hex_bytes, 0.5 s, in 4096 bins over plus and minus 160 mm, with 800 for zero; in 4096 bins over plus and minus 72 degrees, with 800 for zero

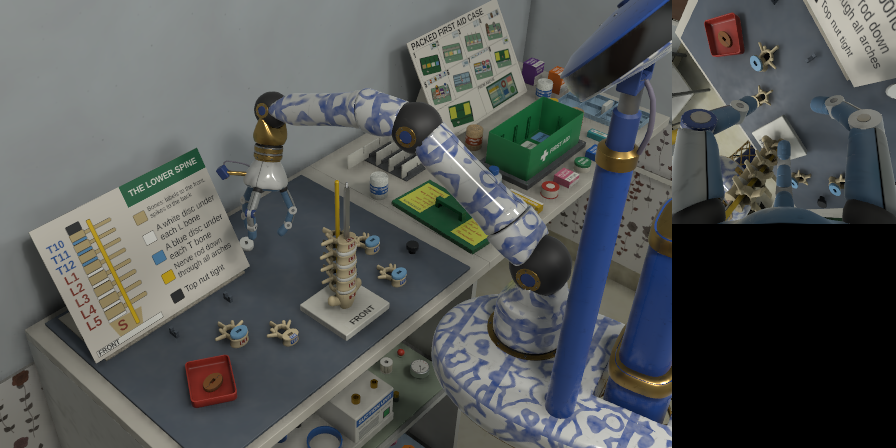R -166 1107 1425, -12 92 -37, 32 39 86, 69, tips 0 -43 147, 37 21 146, -37 21 146. Base. Camera 2102, 0 61 79, 100 1 0

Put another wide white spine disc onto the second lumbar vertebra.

882CC56078898F99F883F800800800800800800800800800800800800
